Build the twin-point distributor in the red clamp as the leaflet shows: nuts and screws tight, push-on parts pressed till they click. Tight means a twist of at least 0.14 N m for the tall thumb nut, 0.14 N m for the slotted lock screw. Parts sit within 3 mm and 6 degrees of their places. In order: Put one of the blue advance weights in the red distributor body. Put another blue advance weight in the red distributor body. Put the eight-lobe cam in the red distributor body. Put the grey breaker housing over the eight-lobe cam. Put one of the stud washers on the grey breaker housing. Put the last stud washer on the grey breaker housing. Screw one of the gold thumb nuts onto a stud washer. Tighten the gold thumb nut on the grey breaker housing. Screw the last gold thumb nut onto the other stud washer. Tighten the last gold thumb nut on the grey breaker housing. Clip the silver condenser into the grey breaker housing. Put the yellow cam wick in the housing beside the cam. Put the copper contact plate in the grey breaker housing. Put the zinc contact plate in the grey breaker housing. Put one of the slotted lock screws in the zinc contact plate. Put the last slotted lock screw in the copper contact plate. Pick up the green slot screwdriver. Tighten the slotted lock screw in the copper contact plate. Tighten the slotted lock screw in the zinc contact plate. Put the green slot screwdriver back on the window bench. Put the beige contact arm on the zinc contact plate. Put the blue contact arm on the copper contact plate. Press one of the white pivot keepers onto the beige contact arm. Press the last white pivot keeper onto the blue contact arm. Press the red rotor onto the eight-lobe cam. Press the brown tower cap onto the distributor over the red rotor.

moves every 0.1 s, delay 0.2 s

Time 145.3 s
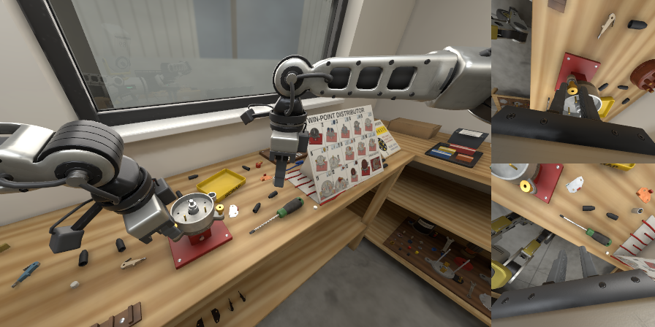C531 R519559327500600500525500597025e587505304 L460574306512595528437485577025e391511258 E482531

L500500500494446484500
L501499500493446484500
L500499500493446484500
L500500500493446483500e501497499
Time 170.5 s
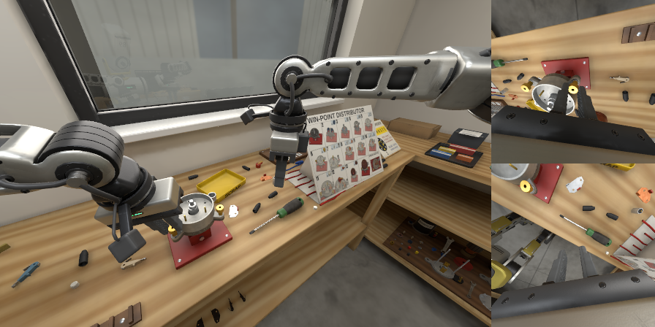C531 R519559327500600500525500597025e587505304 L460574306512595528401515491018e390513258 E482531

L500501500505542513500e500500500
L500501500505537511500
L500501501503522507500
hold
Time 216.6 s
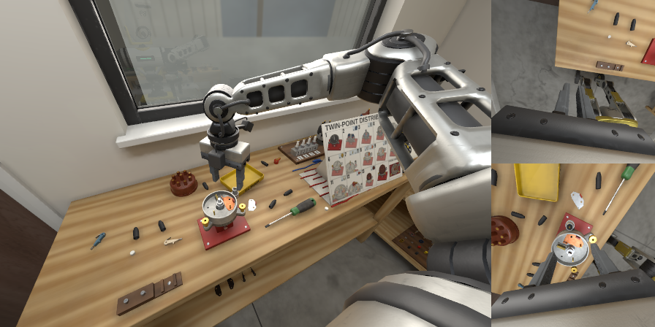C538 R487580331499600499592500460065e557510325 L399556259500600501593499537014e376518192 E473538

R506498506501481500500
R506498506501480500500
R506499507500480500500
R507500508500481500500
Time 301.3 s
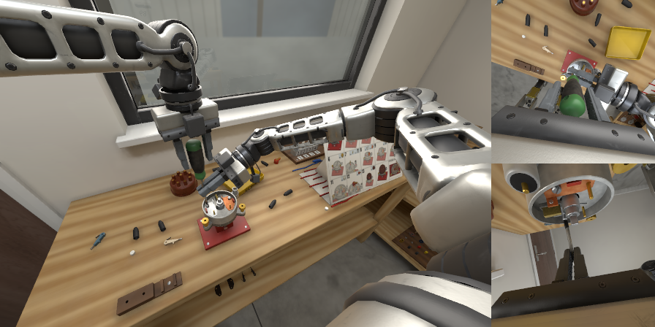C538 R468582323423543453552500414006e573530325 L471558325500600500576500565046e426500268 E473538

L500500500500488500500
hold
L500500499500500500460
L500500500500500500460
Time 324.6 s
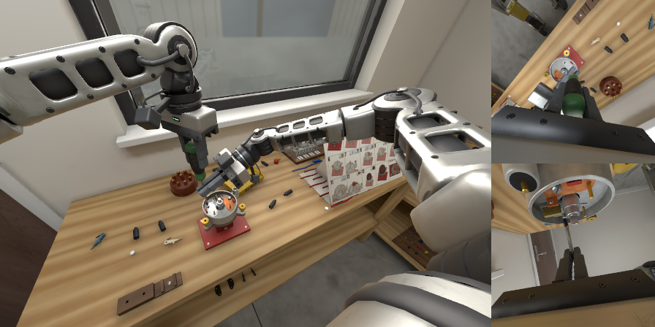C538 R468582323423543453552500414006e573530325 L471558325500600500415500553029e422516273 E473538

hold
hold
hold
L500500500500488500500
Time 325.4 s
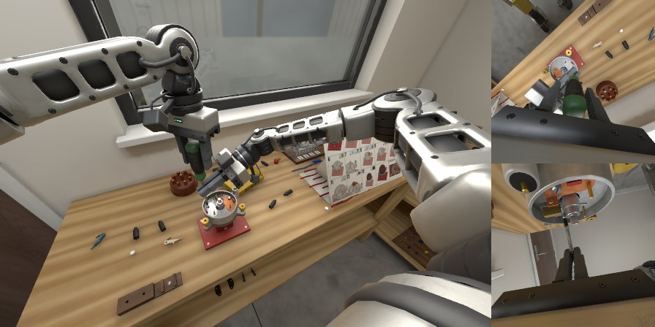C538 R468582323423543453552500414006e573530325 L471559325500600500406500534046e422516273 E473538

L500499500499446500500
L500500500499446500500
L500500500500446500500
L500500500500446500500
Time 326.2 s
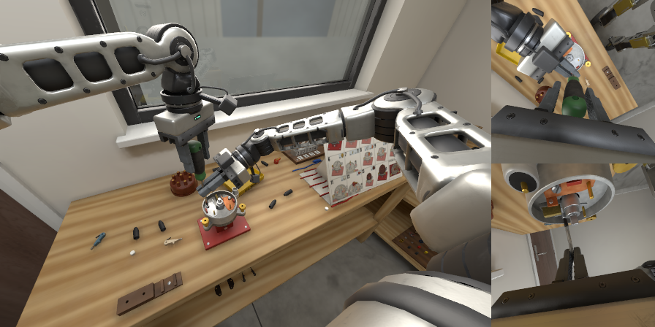C538 R468582323423543453552500414006e573530325 L471559325500600500466500406046e423512272 E473538

L500500500500446500500
L500499499500446500500
L500499500500446500500
L500500500500458500500
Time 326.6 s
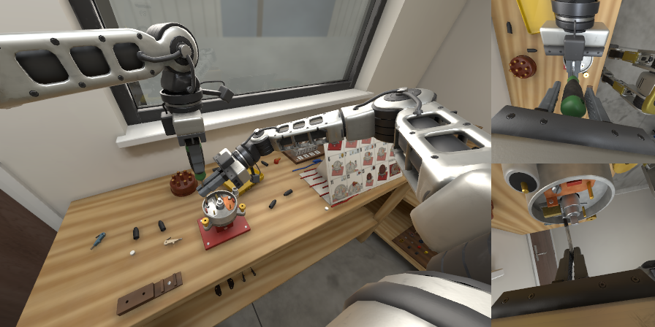C538 R468582323423543453552500414006e573530325 L471559325500600500543500410046e423509271 E473538

L501500500500479500500
hold
L500500500
L500500500500501500460
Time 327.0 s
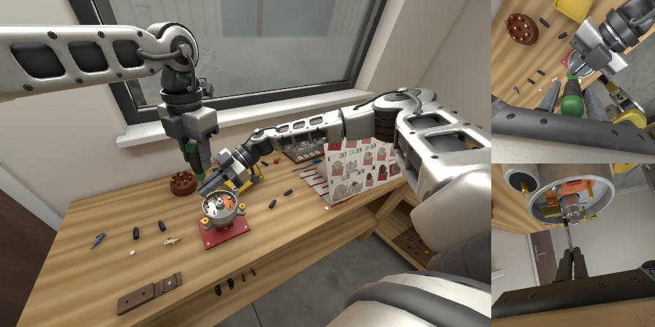C538 R468582323423543453552500414006e573530325 L471559325500600500585500448046e423507271 E473538

L500500500500500500460
L500500500500500500471
hold
L500501500500511500500
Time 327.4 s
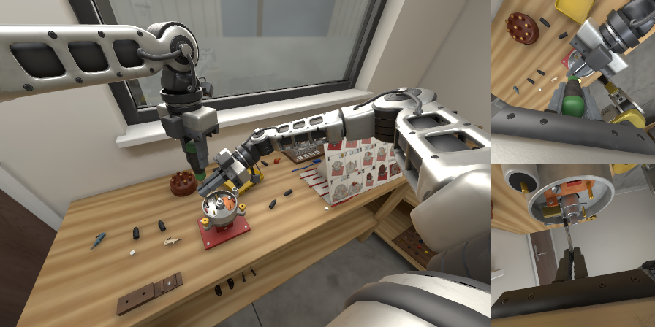C538 R468582323423543453552500415006e573530325 L471559325500600500585500448029e424507271 E473538

L500501500500531500500
L500502500500545500500
L500502500500549500500
L500502500500550500500
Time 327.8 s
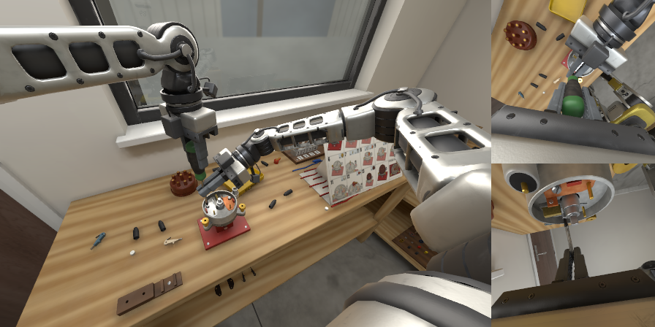C538 R468582323423543453552500414006e573530325 L471559325500600500573500432029e423507271 E473538

L500502500500551500500
L500502500500551499500
L500502500500551499500
L500502500500540500500
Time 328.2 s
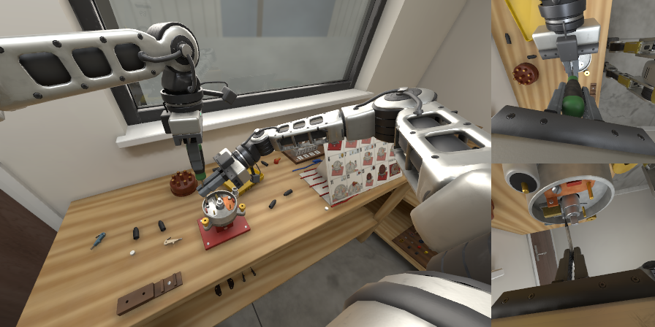C538 R468582323423543453552500414006e573530325 L471559325500600500510500401029e423510272 E473538

L500502500500521500500
hold
hold
R500500500500500500538
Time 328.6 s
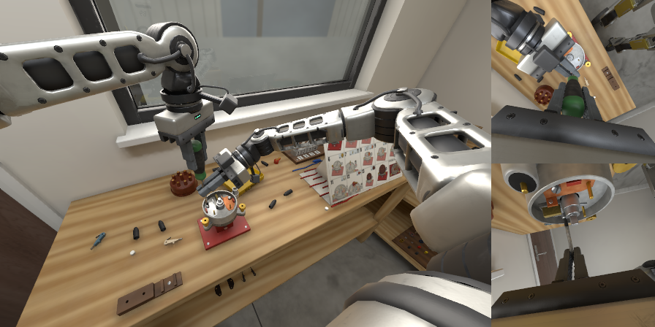C538 R468582323423543453552500414006e572530325 L471559325500600500458500409029e422512272 E473538

hold
hold
hold
hold
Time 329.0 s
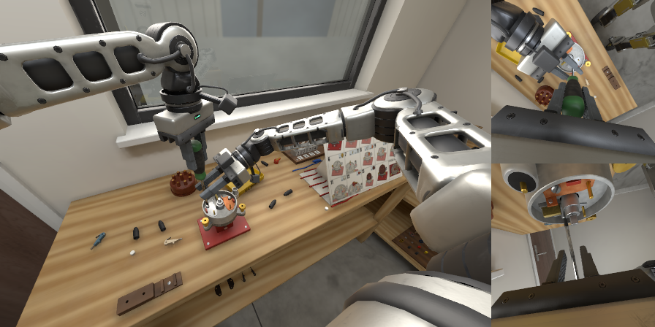C538 R468582323423543453552500414042e572530325 L471559325500600500458500409029e422512272 E473538

L500502500500497500500
L500501500500494500500
L500496500500495500500
L500490500
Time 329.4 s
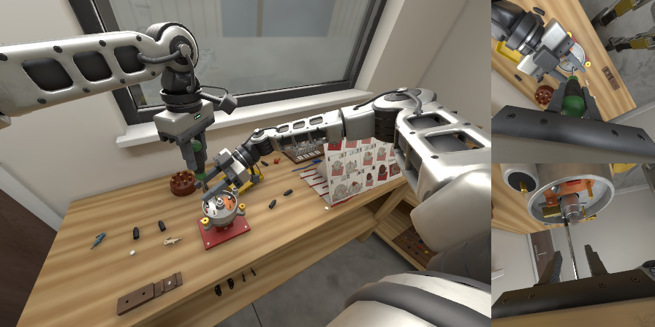C538 R468582323423543453552500414044e573530325 L471559325500600500460500408029e422512272 E473538

L501485500
L500486500500496500500
L500491500500479500500e502490497
L500496500500461500500
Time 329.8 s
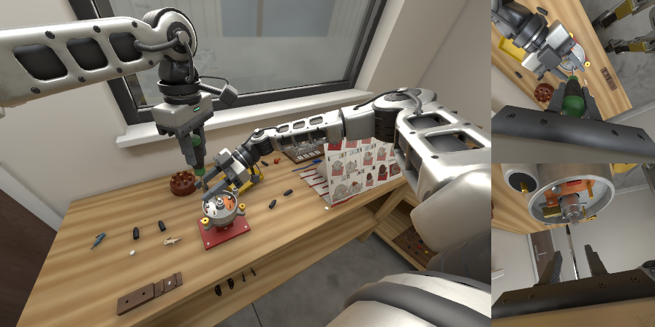C538 R468582323423543453552500414044e573530325 L471554325500600500463500407029e423510272 E473538

L500499500500452500500
L500500500500450500500
L499500500500450500500
R500498500 L500500500500450500500
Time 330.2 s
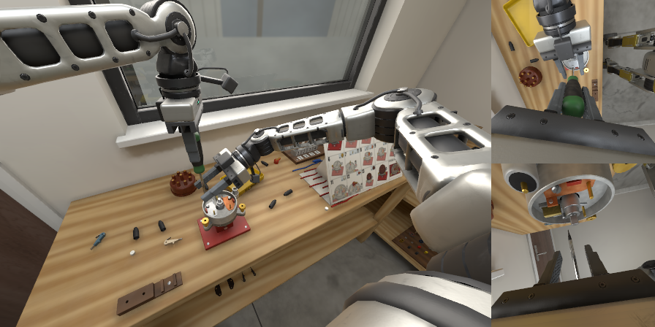C538 R468582323423543453552500414044e573530325 L471553325500600500518500402029e424507271 E473538

R501491500 L500500500500450500500
R502482501501500499500 L500500500500450500500
R502477501501500498500 L500500500500450500500
R502477500 L500499500500450500500
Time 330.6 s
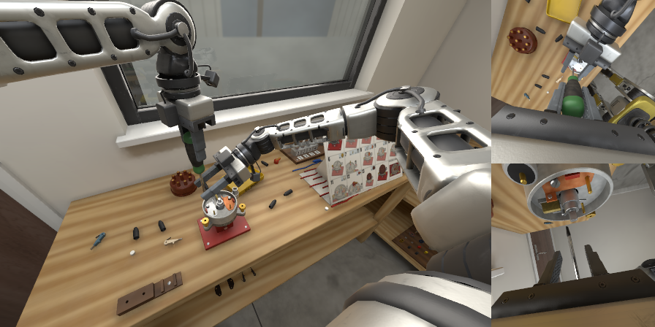C538 R469579323423543453552500414044e573529324 L471553325500600500579500439029e424505270 E473538

R502477500501500499500 L500499500500451500500e503490496
R502477501501500499500 L500500500500450500500
R501477502501500498500 L500500500500450500500
R501480501 L500500500500454500500
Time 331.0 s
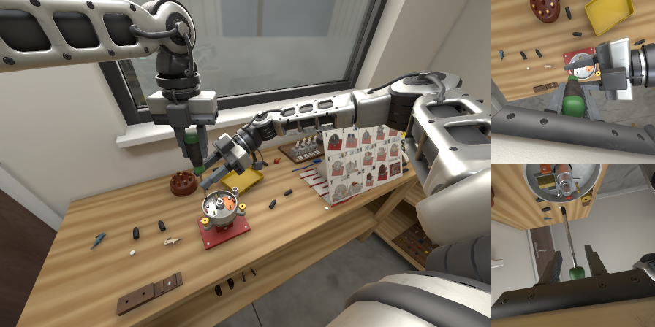C538 R469569323424545454551500414044e575523323 L471553325500600500600500507029e425502269 E473538

R501488500 L500499500500471500500
R501496500 L500500500500488500500
hold
R500500500500500500460
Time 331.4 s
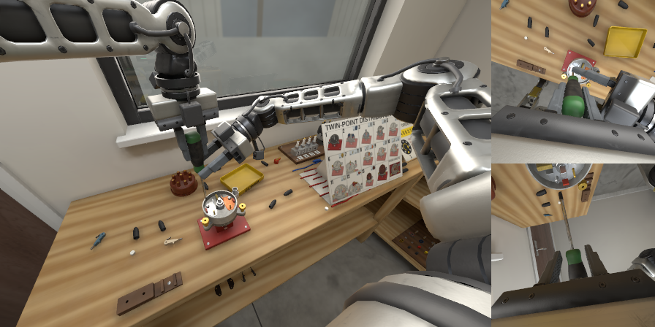C538 R470562324424547454551500414044e576519322 L471553325500600500582500557029e426499268 E473538

R500500500500500500460
R500500500500500500468
hold
hold
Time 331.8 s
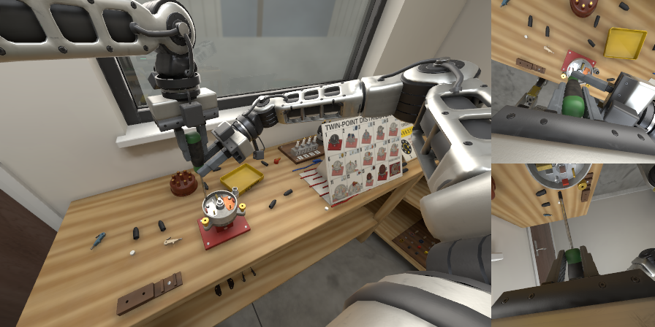C538 R470562324424547454551500414027e576519322 L471553325500600500582500558029e426499268 E473538

hold
L500500499500500500521
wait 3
L505500494
L513500482
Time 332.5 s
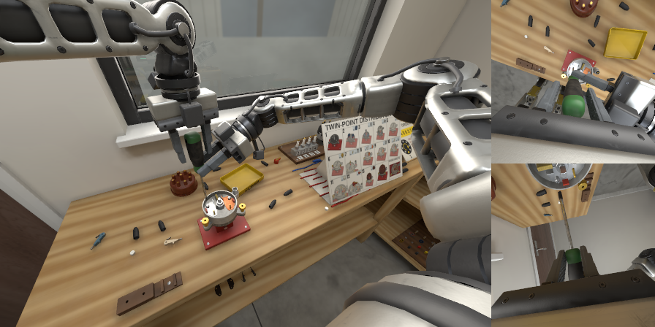C538 R470563324424547454551500414027e576519322 L471553325500600500582500558050e426499268 E473538

L512501473500502500500
L501503470500506500500
L483507472500510500500
L466511476499513500500
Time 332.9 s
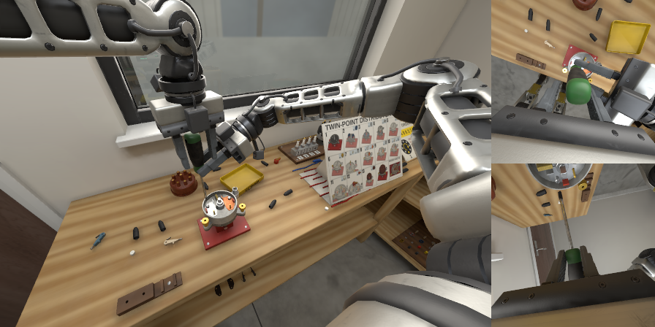C538 R470562324424547454552500414027e576519322 L475553318500600500582500557050e424497266 E473538

L458514480499515500500
L458516482500516500500
R501496500503498501500 L461517483500516500500e466509478
R504490501507496502500 L461518483499517500500
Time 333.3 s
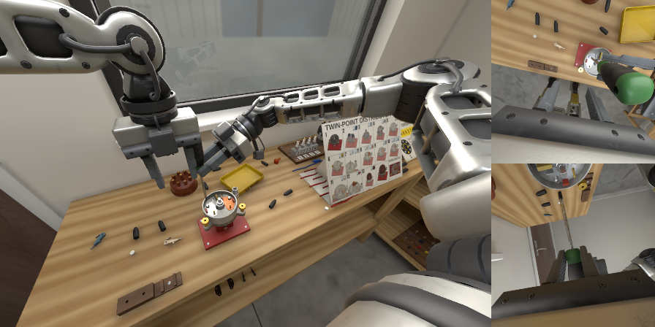C538 R470563324424547454551500414027e576519322 L463557308500600500591500541050e410498259 E473538

R509486502511494504500 L460520482499518500500
R515486502514492505500 L458522481500518500500
R519489503516490505500 L457522481500518500500
R520493503516489505500 L456522480500518501500
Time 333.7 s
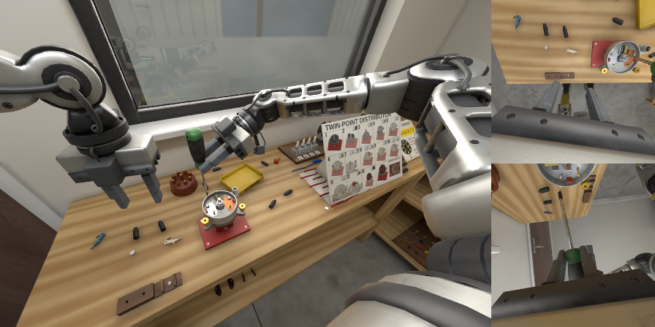C538 R472559324425549455556509417027e578517321 L446565300501600500598499517050e395503249 E473538

R521497504515490505500 L456522481500517501500
R523499504515490504500 L457522481500517500500e479515465
R525500504515490504500 L462520483500516500500
R526500505515489505500 L469516486500513501500
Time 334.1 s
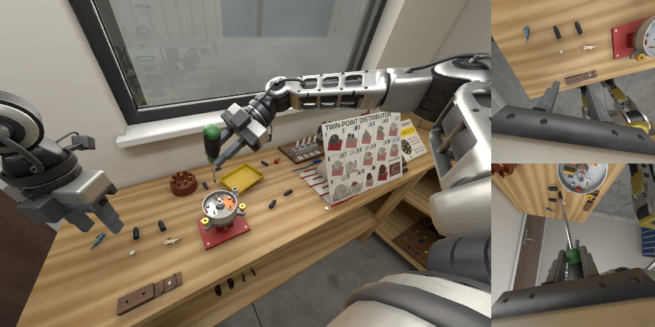C538 R480556326428554456565531431027e584517318 L428575292500600500600500491050e383511236 E473538

R527501505515489505500 L480511491500509501500
R527501506515490505500 L491505496
R527500505515489504500
R526500505514488504500 L500499500
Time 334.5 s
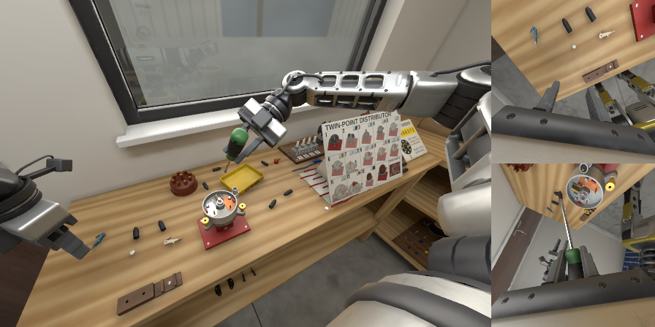C538 R491556328431559458572549451027e591520314 L414582286500600500596500472050e378516225 E473538

R525501505514488504500
R525501504514488504500
R525501504514488504500
R525501505514488504500
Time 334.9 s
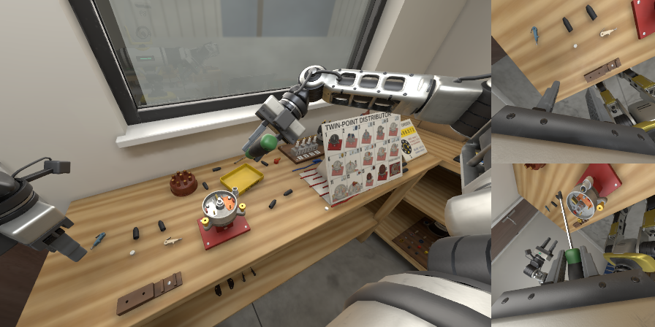C538 R502556330434563460574562476027e597522309 L414582286500600500596500472050e377516224 E473538

R525502505513488504500
R524505504513488503500
R521507504514488503500
R519510504514487504500
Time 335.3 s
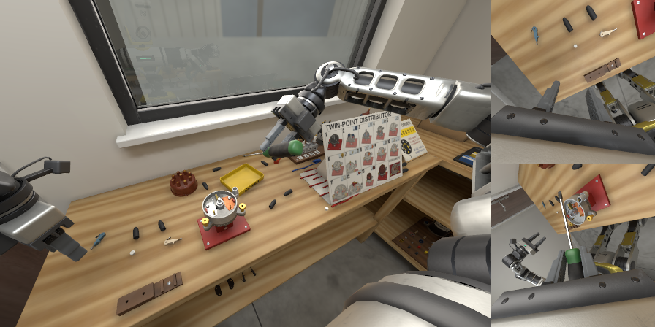C538 R513557332437567462572569502027e602525305 L414582286500600500596500472050e377516224 E473538

R518513503514487504500
R516514502513487503500
R514516502512486503500
R512518502512485503500
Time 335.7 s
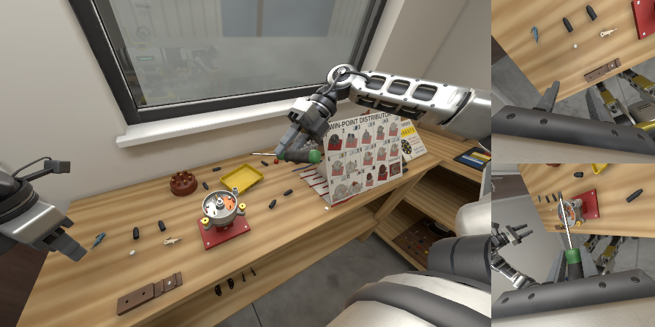C538 R522561333440572465566569530027e605527301 L414582286500600500596500472050e377516224 E473538

R510520502512486503500
R509521502512486502500
R508523502512486502500
R508525502512486503500
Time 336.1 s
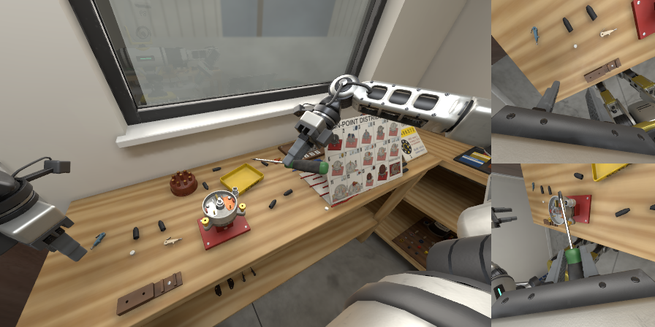C538 R527569334444576466554564554027e606529300 L414582286500600500596500472050e377516224 E473538

R507526501513486503500
R507525501513485503500
R507525502512485503500
R507525502512486502500
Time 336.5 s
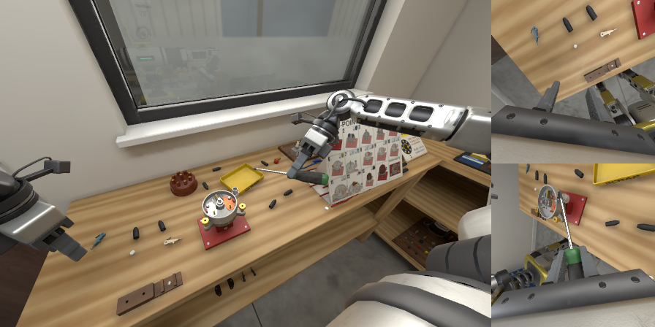C538 R530579335448579469538554575027e607531299 L414582286500600500596500472050e377516224 E473538

R507525502512486502500
R507525502511485502500e499500501
R507526502510484502500e498499503
R507526502510484501500e498500504
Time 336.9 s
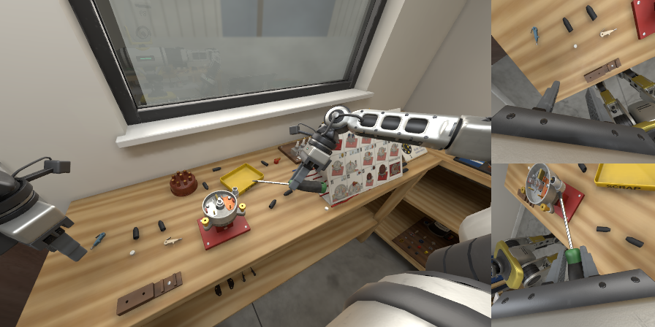C538 R533590336451583472518540590027e608532298 L414582286500600500596500472050e377516224 E473538

R508526501510484501500e499502503
R507525501510484501500e499503503
R507525501510484501500e498503503
R506524502510484501500e498502504
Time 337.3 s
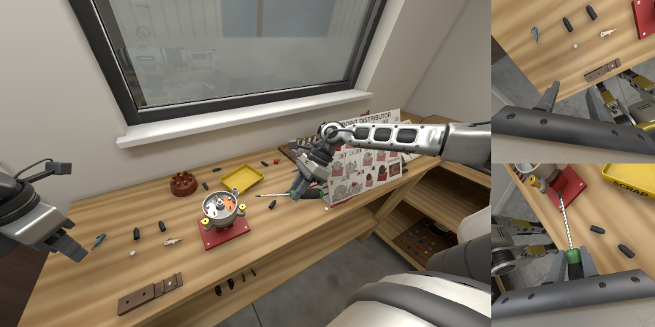C538 R536602336456586474495527596027e607533299 L414583286500600500596500472050e377516224 E473538

R506522502510484502500e498502503
R506520502510484502500e498501503
R505518501510485501500
R504517501508488501500
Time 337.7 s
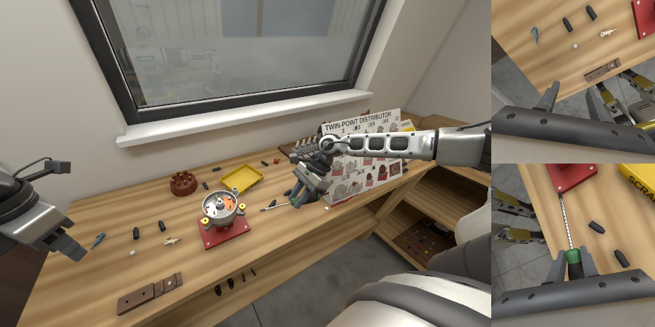C538 R539611337460589477472512595027e606533301 L414582286500600500596500472050e378516224 E473538

R504518501505492501500
R504521501503496500500
R503518501
R501510500
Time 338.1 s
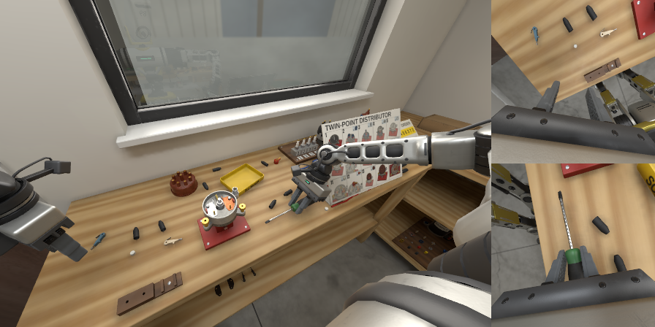C538 R541620337462591480455501589027e604534302 L414582286500600500596500472050e377516224 E473538

hold
hold
R500501500499500500516
hold
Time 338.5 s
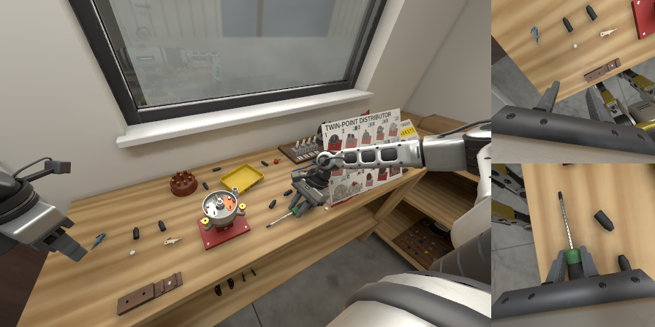C538 R542624338463591481454500589027e603535304 L414582286500600500596500472050e377516224 E473538

R500500499500500500500
hold
R499492500500501500500 L493500496
R496478500500502499500 L480500490
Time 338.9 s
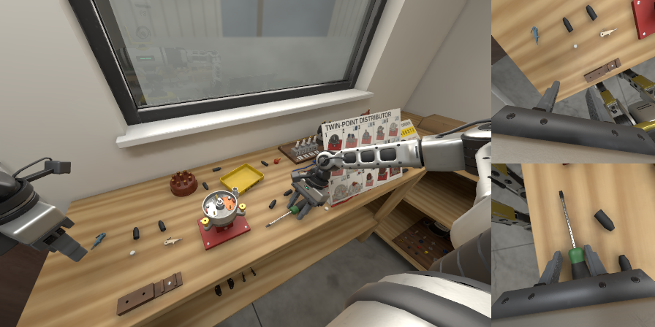C538 R542625337463591480454500589043e603535304 L414582286500600500596500472050e377516224 E473538

R485467496499506498521 L468500484500501500500
R470465492498511496500 L459500480
R461468489496515494500 L459500480
R457468489496517493500 L465501483499501500500
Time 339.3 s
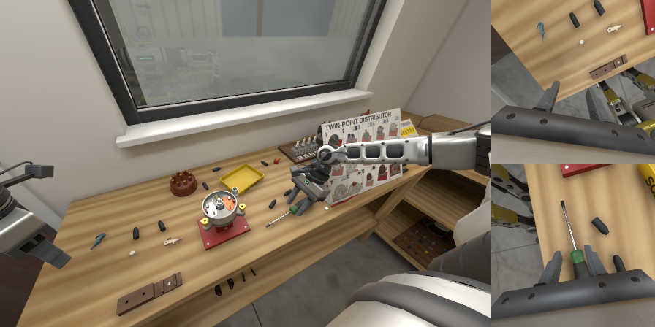C538 R539617337463591482458501591045e605534302 L406582282500600500596500471050e375518217 E473538

R457468488496518493500 L477500488
R457469488496518493500e476484522 L490500494
R457469488496517493500 L498500499500500500500e500498497
R458468489496517493500 L500500501
